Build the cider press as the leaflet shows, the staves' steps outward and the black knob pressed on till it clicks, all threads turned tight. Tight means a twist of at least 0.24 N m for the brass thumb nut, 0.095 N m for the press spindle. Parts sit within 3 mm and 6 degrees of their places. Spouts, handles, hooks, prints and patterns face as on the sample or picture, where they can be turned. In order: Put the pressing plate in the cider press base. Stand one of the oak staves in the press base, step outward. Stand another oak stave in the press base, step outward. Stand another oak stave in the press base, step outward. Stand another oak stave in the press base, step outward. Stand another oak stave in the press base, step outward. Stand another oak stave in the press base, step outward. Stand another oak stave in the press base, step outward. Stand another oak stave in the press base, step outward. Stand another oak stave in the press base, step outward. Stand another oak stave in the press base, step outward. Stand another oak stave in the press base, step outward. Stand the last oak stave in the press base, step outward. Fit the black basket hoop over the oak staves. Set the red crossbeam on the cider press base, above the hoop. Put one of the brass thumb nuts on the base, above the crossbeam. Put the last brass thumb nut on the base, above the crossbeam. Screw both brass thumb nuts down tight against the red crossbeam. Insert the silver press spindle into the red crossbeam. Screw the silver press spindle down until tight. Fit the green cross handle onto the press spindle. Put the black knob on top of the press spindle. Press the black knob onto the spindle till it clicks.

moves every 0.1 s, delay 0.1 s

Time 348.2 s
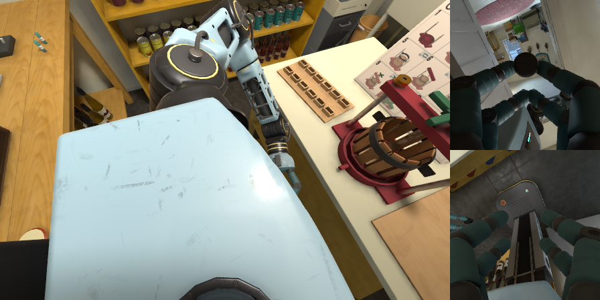C565 R564569214500600499487499401034t519475631i519525631m481525631r481474631e570521138 L540625268499518402591459492018t519518630i519484630m481500627r481509628e499561358 E572566

R499499499 L497490499519543466500i499539472e536475493
L503493506521541467500i499539472
L511495513524539467500i499539472
L519495518526536468500i499539472
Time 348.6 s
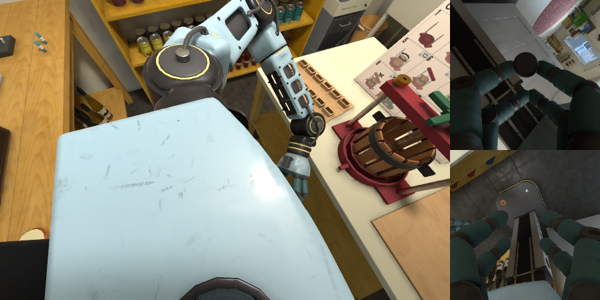C565 R564569214500600499487499401034t519475631i519525631m481525631r481474631e570521138 L539622268467545417555438444018t519518630i519484630m481500627r481509628e510554356 E572566

L527492522527533469500i499539472
L534489524528530470500i499539472
L539485525528527471500i499539472
L543480524528524471500i499539472e522452477
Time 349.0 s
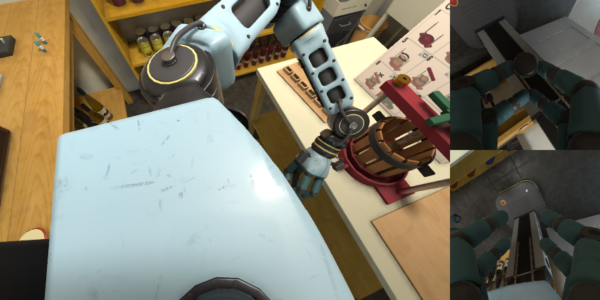C565 R563569214500600499487499401034t519475631i519525631m481525631r481474631e570521138 L547621276463578450507449415018t519518630i519484630m481500627r481509628e520541352 E572566

L545475522527520472500i499539472
L545471520526517473500i499539472
L543469518524513475500i499539472
L538469515521510478500i499539472
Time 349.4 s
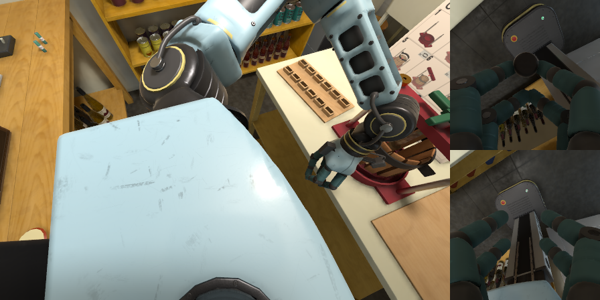C565 R563569214500600499487499401034t519475631i519525631m481525631r481474631e570521139 L563613284483597483474479406018t519518630i519484630m481500627r481509628e526526345 E572566

L526477509515507485500i499539472
L513487504i499539472
Li499539472
Li499539472
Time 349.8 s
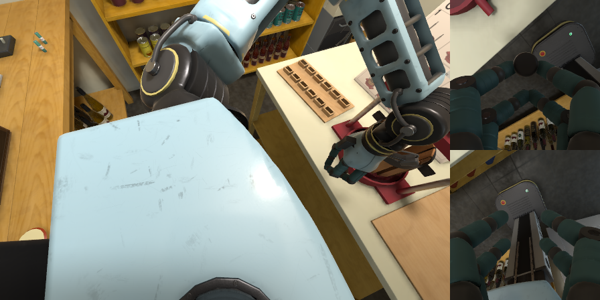C565 R563569214500600500487500401034t519475631i519525631m481525631r481474631e570521139 L572606288499600500465499406018t519518630i519484630m481500627r481509628e527517340 E572566

L499499501500500499500i499539472
Li499539472
L498499500i499539472
Li499539472
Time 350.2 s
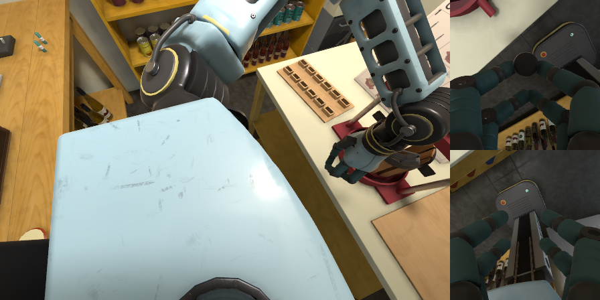C565 R563569214500600500487500401034t519475631i519525631m481525631r481474631e570521138 L572606288500600500465500406018t519518630i519484630m481500627r481509628e527517340 E572566

Li499539472
Li499539472 B501498500
Li499539472 B504491501
Li499539472 B509480501
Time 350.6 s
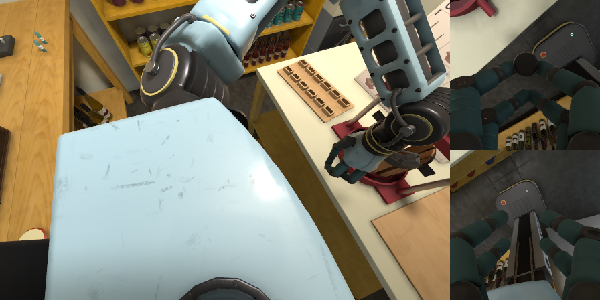C565 R564569214500600499487499401034t519475631i519525631m481525631r481474631e570521138 L572606287500600500465500406018t519518630i519484630m481500627r481509628e527517340 E572566

Li499539472 B513469502
Li499539472 B518460503
Li499539472 B521452503
Li499539472 B525445504
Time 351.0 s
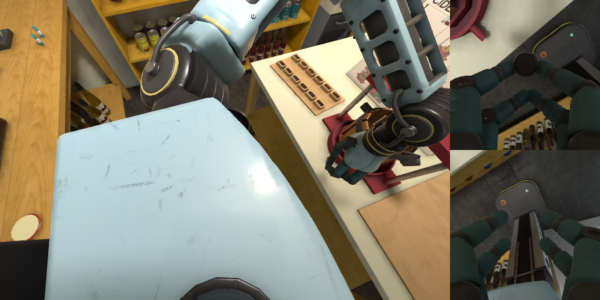C565 R564569214500600499487499401034t519475631i519525631m481525631r481474631e568521139 L572606287500600500465500406018t519518630i519484630m481500627r481509628e526517341 E572566

Li499539472 B526440504
Li499539472 B528437505
Li499539472 B528436504
Li499539472 B529436504
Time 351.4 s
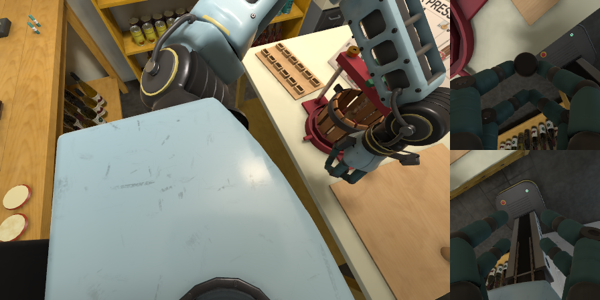C565 R564569214500600499487499401034t519475631i519525631m481525631r481474631e567521141 L572606287500600500465500406018t519518630i519484630m481500627r481509628e525517342 E572566

Li499539472 B527438504
Li499539472 B526442504
Li499539472 B523448504
Li499539472 B520456503
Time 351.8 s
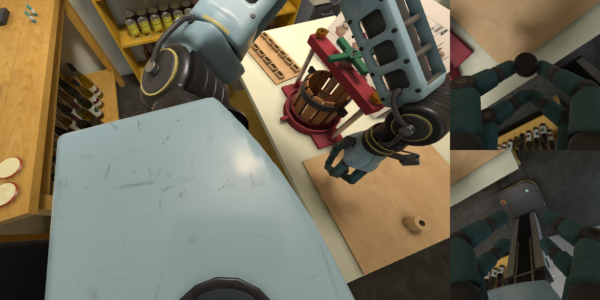C565 R563569214500600500487500401034t519475631i519525631m481525631r481474631e567521141 L571606288500600500465500406018t519518630i519484630m481500627r481509628e525517343 E572566

Li499539472 B515465502
Li499539472 B511475501
Li499539472 B506485501
Li499539472
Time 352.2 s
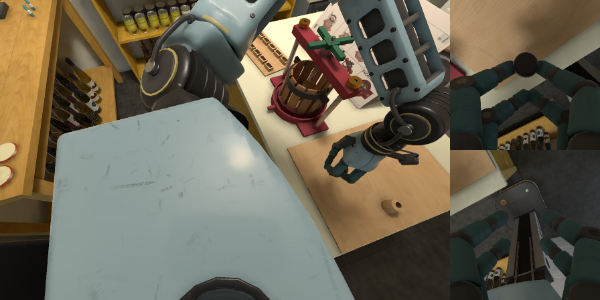C565 R563569214500600500487500401034t519475631i519525631m481525631r481474631e568521140 L571606288500600500465500406018t519518630i519484630m481500627r481509628e525517342 E572566

Li499539472
Li499539472
Li499539472
Li499539472
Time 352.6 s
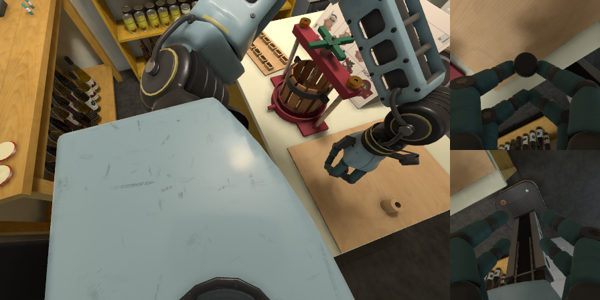C565 R563569214500600499487499401034t519475631i519525631m481525631r481474631e570521138 L572606287500600500465500406018t519518630i519484630m481500627r481509628e527517339 E572566

Li499539472
Li499539472
Li499539472
Li499539472
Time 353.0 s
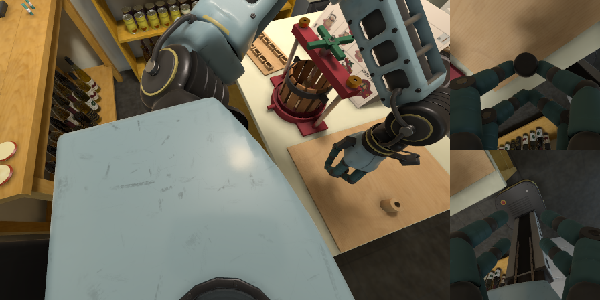C565 R563569214500600500487500401034t519475631i519525631m481525631r481474631e569521139 L572606288500600500465500406018t519518630i519484630m481500627r481509628e527517340 E572566

Li499539472
Li499539472
Li499539472
Li499539472
Li499539472 E495498
Li499539472 E475490
Li499539472 E444476
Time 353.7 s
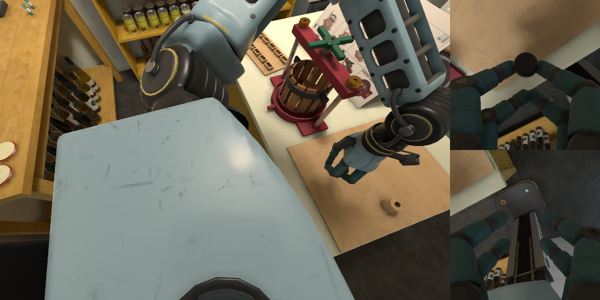C565 R564569214500600500487500401034t519475631i519525631m481525631r481474631e570521139 L571606288500600500465500406018t519518630i519484630m481500627r481509628e527517340 E572566

Li499539472 E408461
Li499539472 E380449
E364443
Lm500528476r500469478 E366443
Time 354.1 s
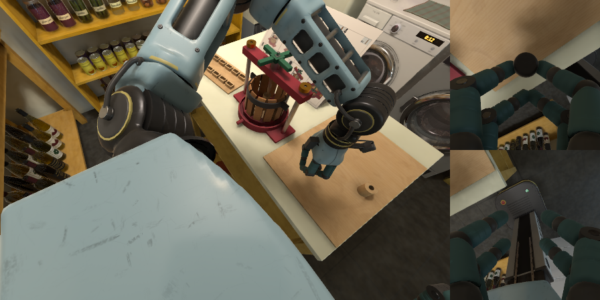C558 R567571232500600500517500401034t519475631i519525631m481525631r481474631e595523161 L553608304500600500495500400018t519518630i519484630m481500627r481509628e495519341 E555559

Lr500470478 E383451
Lm500527476r500471478 E416464
Lm500526476
Lm500525476r500472478
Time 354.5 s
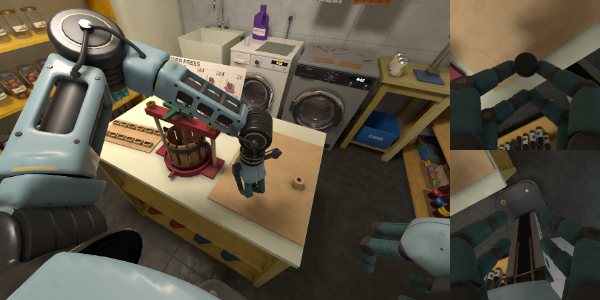C546 R559575262500600500563500422034t519475631i519525631m481525631r481474631e618527214 L511612318500600500544500410018t519518630i519484630m481500627r481509628e443523322 E526546

Lr500473478
Lm500524477r500474479
Lm500523478r500475480
Lm500522479r500476481
Lm500521479r500477481
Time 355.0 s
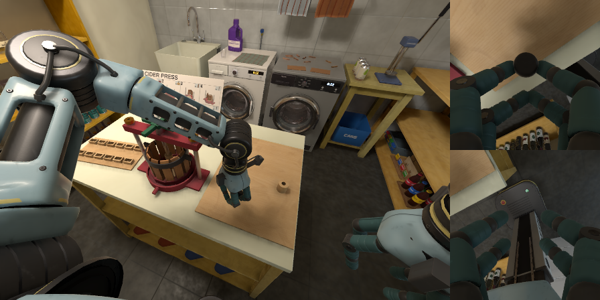C544 R556576265500600500569500427034t519475631i519525631m481525631r481474631e619528222 L505613318500600500551500414018t519518630i519484630m481499624r481509625e436524317 E521544

L503500501501500499500m500523480r500476482
L512502506502500496500m500524481r500475483
L525505512505500492500m500525482r500474484
L540508520508500487500r500473483
L551510525510500484500m500526481r500472483
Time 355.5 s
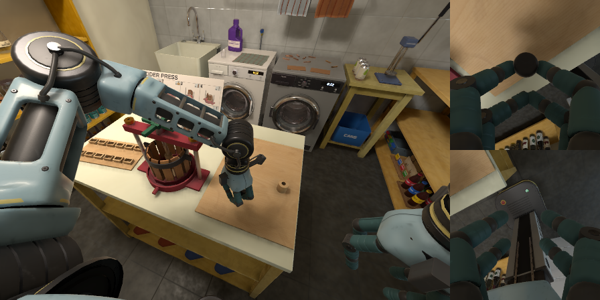C544 R556576265500600500569500427034t519475631i519525631m481525631r481474631e619528222 L508613320503600502551500414018t519518630i519484630m481500624r481509625e438524318 E521544

L558511529511500481500m500527480r500471482
L561512531512500480500
L563512531512500479500m500528479r500470481e533516504
L561513530512500480500
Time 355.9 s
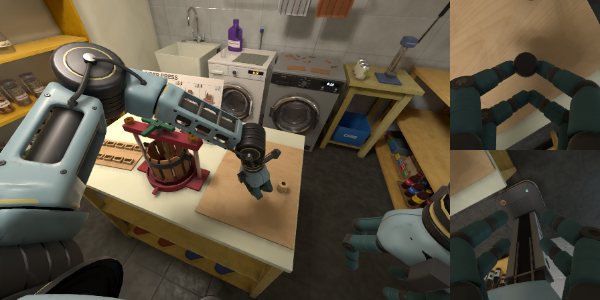C544 R556576265500600500569499427034t519475631i519525631m481525631r481474631e619528222 L526617329521597513551500414018t519518630i519484630m481500625r481509626e446529319 E521544

L557516528511500481500
L545519522509501484500m500529478r500469479
L528522513506501489500m500529477
L512520506i498539472
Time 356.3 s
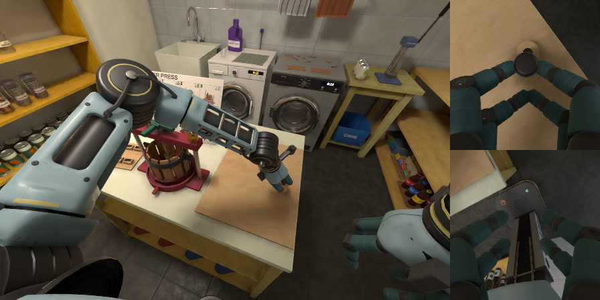C544 R556576265500600500569500427034t519475631i519525631m481525631r481474631e618527222 L546622339540589524551500414018t519518630i519484630m481500626r481509627e457535320 E521544

L502514501i498539472
Li498539472
Li498539472
Li498539472
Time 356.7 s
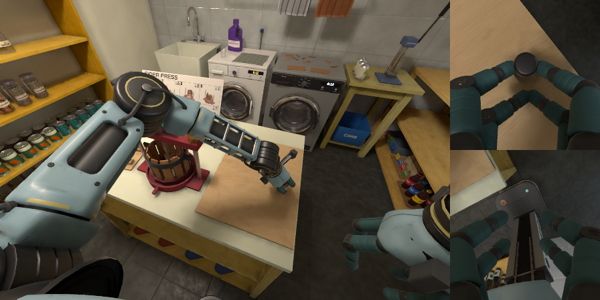C544 R556576265500600500569500427034t519475631i519525631m481525631r481474631e619528222 L549627341544586526550500414018t519518630i519484630m481500627r481509628e459539321 E521544

Li498539472
Li498539472
Li498539472
Li498539472
L498499499i498539472
Li498539472
Li498539472
L499499499i498539472
Li498539472
Li498539472
Li498539472
L499501499501500500500i498539472
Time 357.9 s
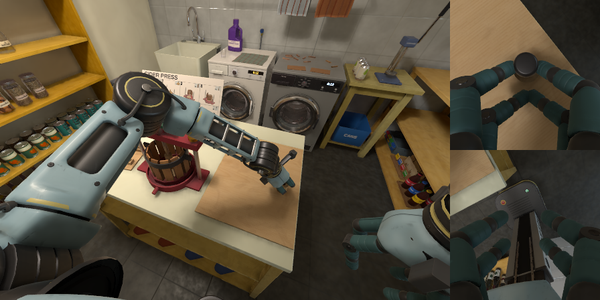C544 R556576265500600500569500427034t519475631i519525631m481525631r481474631e619528222 L549627341545586526550500414018t519518630i519484630m481500627r481509628e459539321 E521544

L499503499i498539472e500506501
L500506498502500499500i498539472e498511502
L500506499i498539472e496514503
L500506499502500499500i498539472
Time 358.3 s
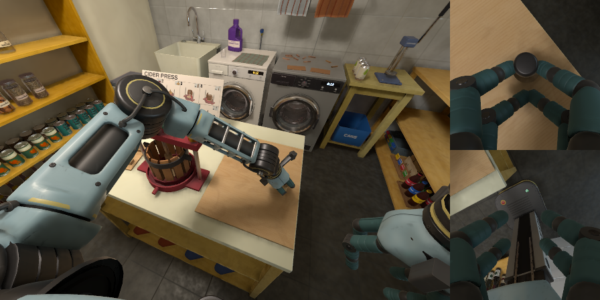C544 R556576265500600500569500427034t519475631i519525631m481525631r481474631e618528222 L549629341545585527550501414018t519518630i519484630m481500627r481509628e459541321 E521544

L499506500502500499500i498539472
L499506499i498539472
L499507499501500499500i498539472
L499506499i498539472
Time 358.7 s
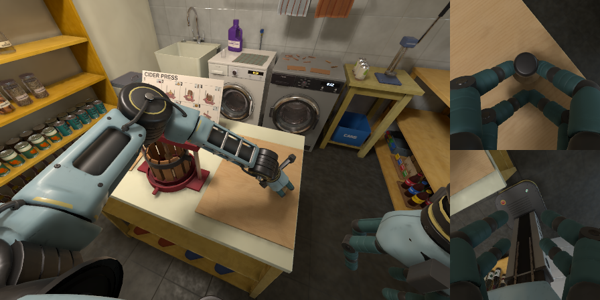C544 R556576265500600500569500427034t519475631i519525631m481525631r481474631e619528222 L549631341546584528550502414018t519518630i519484630m481500627r481509628e459545322 E521544

L499506499i498539472
L499499499i498539472
Li498539472
Li498539472
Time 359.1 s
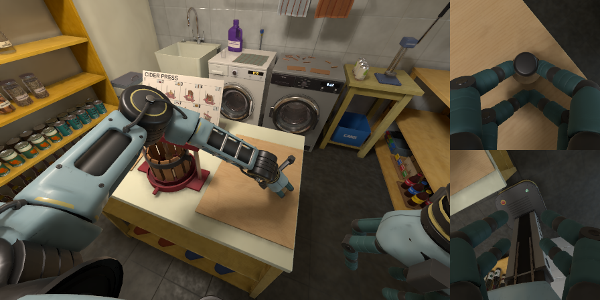C544 R556576265500600500569500427034t519475631i519525631m481525631r481474631e619528223 L549632341546584529550502414018t519518630i519484630m481500627r481509628e459546322 E521544

Li498539472
Li498539472
Li498539472
Lt500480492i499533479m500525482r500473484
Lt500492497i499514494m500510494r500489495
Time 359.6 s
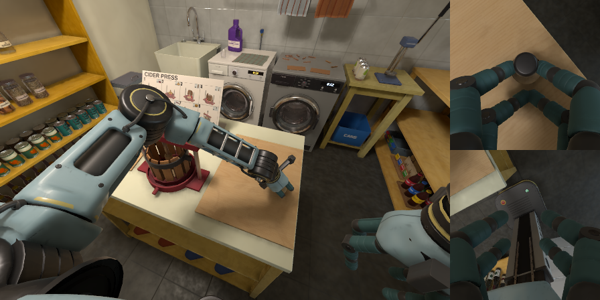C544 R556576265500600500569500427034t519475631i519525631m481525631r481474631e619528222 L549632341546584529550502414018t519518630i519484630m481500627r481509628e459545322 E521544

Lt500501500i500499500m500499500r500501500
Lt500503500i500497500m500497500r500503500
Lt500504500i500496500m500496500r500504500
Lt500510500i500490500m500480502r500512501
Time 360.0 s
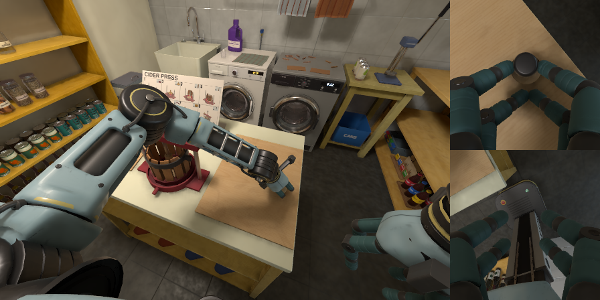C544 R556576265500600500569500427034t519475631i519525631m481525631r481474631e619528222 L549632341546584529550502414024t519521630i519481630m481497627r481512628e459545322 E521544

Lt500510501i500489501m500478503r500513502
Lt500504501i500494501m500480503r500512502
hold
Lm500494501r500504501
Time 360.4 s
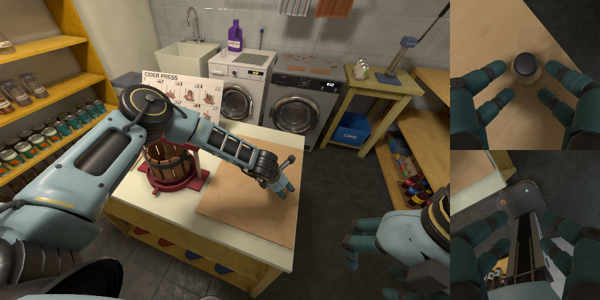C544 R556576265500600500569500427034t519475631i519525631m481525631r481474631e619528222 L549632341546584529550502414041t519529631i519472631m481477630r481525630e459545322 E521544

hold
L499498500497500505500
L500495501494499511500
L501492501489499518500m500499500
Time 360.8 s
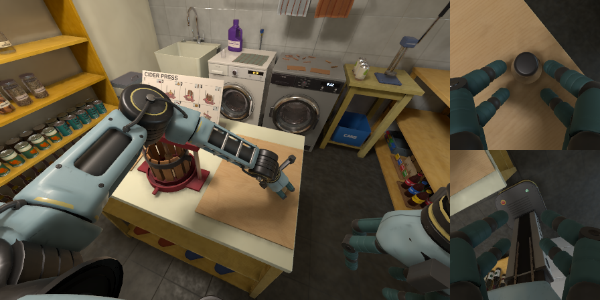C544 R556576265500600500569500427034t519475631i519525631m481525631r481474631e619528222 L549632341544586527550502414039t519528631i519472631m481473631r481527631e459545321 E521544

L502490500486499522500
L502490499484500525500r500501500
L502490498483500525500
L501490498485501523500
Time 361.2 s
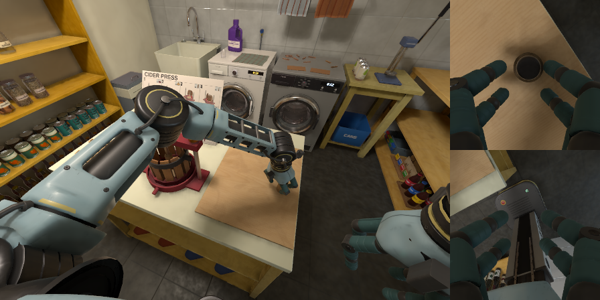C544 R556576265500600500569499427034t519475631i519525631m481525631r481474631e619528222 L549629341521597514551502414039t519528631i519472631m481473631r481527631e467545319 E521544

L501492497487501519500
L500494498492500512500
hold
hold
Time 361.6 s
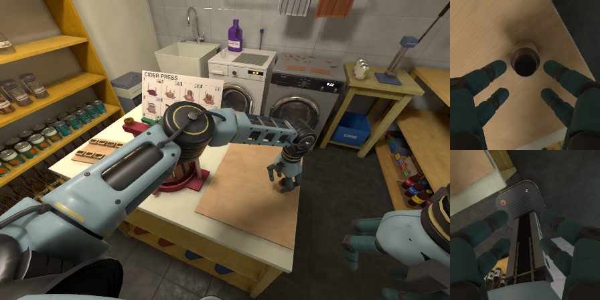C544 R556576265500600500569500427034t519475631i519525631m481525631r481474631e618528222 L549627341501600500550500414039t519528631i519472631m481472631r481528631e479550314 E521544

hold
hold
hold
L499502499
L499504500t500494500i500506500m500506500r500494500
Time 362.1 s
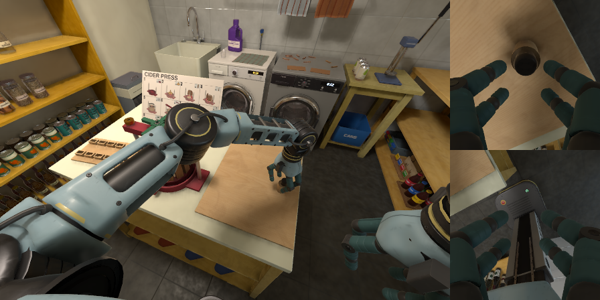C544 R556576265500600500569500427034t519475631i519525631m481525631r481474631e618528222 L549627341500600500551500414039t519528631i519472631m481472631r481528631e481550313 E521544

L499505500t500488500i500512500m500512500r500488500
Lt500487500m500512500
Lt500488500i500512500m500512500r500488500
Lt500495498i500508498m500506498r500494498
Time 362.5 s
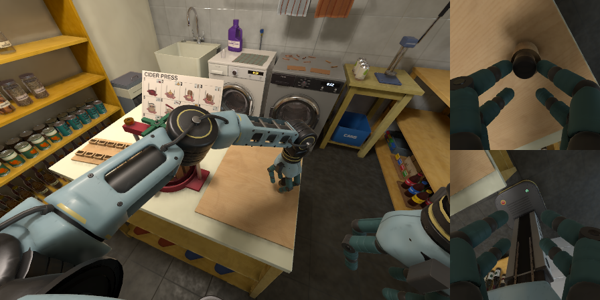C544 R556576265500600500569500427034t519475631i519525631m481525631r481474631e618528222 L549628341500600500551500414023t519519632i519480631m481481631r481519631e481551313 E521544

Lt500485492i500525488m500520490r500480490
Lt500476486i500539476m500531480r500469480
Lt500473484i500541472m500531478r500469478
Lt500471484i500542472m500526481r500474481
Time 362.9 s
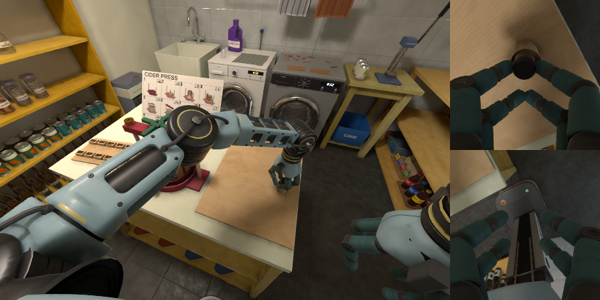C544 R556576265500600500569500427034t519475631i519525631m481525631r481474631e618528222 L549629341500600500551500414019t519517630i519481631m481495626r481506626e481551313 E521544

Lt499472485r500474482
Li500542473
hold
hold
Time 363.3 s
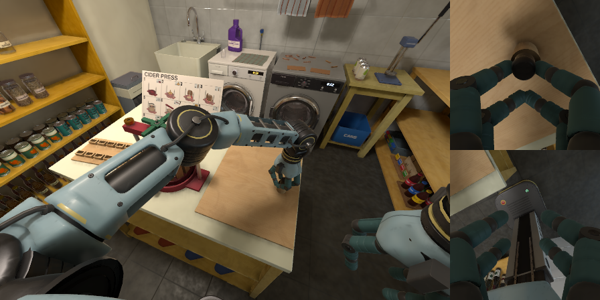C544 R556576265500600500569500427034t519475631i519525631m481525631r481474631e618528222 L549629341500600500551500414018t518516630i519481631m481495626r481505626e481551313 E521544

L498486499
L498472499
L498450499
L494436501
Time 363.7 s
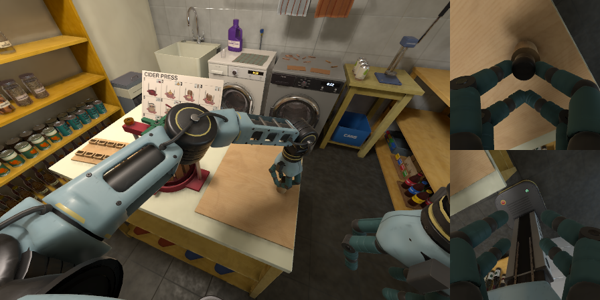C544 R556576265500600500569500427034t519475631i519525631m481525631r481474631e618528222 L549625341500600500551500414018t518516630i519481631m481495626r481505626e480549313 E521544

L483430505
L467434511
L449446518499501501500
L436459523t501473486i499542472e444473512
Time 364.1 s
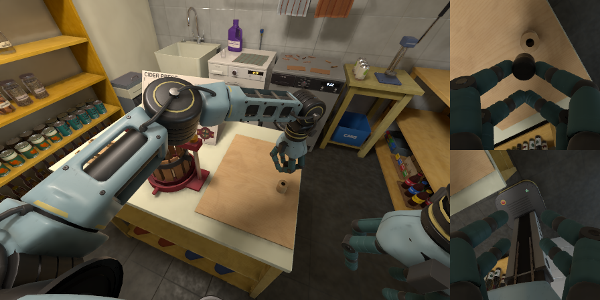C544 R556576265500600500569500427034t519475631i519525631m481525631r481474631e618528222 L545605342500600501551501414018t518516630i519481631m481495626r481505626e474538316 E521544

L428469525e439477509
L425474526
L424476525
L423477523
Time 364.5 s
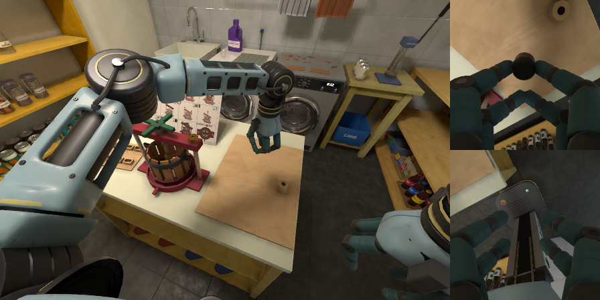C544 R556576265500600500569500427034t519475631i519525631m481525631r481474631e619528222 L525592350500600501550500413018t519516630i519481631m481495626r481505626e454529319 E521544

L422477521500501500500
L422477518
L421477516
L421477513e447499484
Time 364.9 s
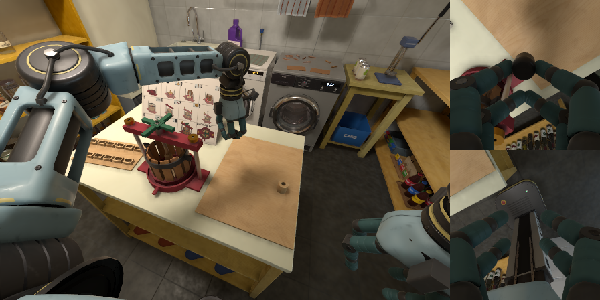C544 R556576265500600500569500427034t519475631i519525631m481525631r481474631e619528222 L500585358501600501549500413018t519516630i519481631m481495626r481505626e433527318 E521544

L420477510e450500481
L420477507
L420477505
L420477504499501501500
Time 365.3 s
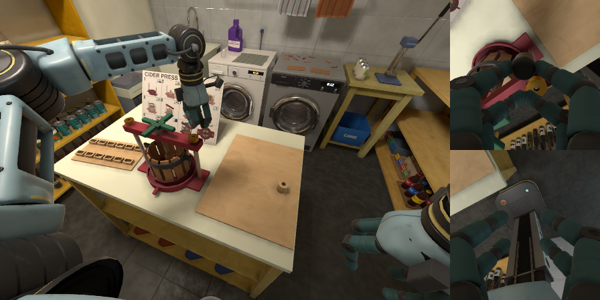C544 R556576265500600500569500427034t519475631i519525631m481525631r481474631e619528222 L475577362501600501549500413018t519516630i519481631m481495626r481505626e416527312 E521544

L421478503
L426481503
L444493502
L464505501
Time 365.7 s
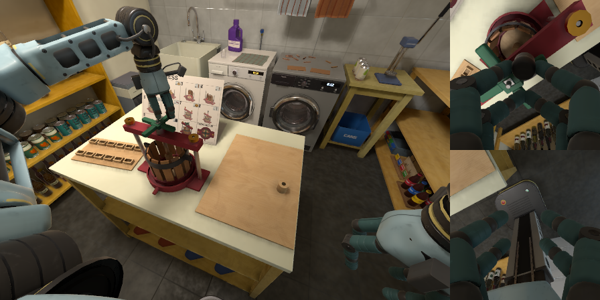C544 R556576265500600500569500427034t519475631i519525631m481525631r481474631e619528222 L449570364501600500548500412018t519516630i519481631m481495626r481505626e402531304 E521544

L482510499500500502500
L493507499t499473487i500542471
hold
hold
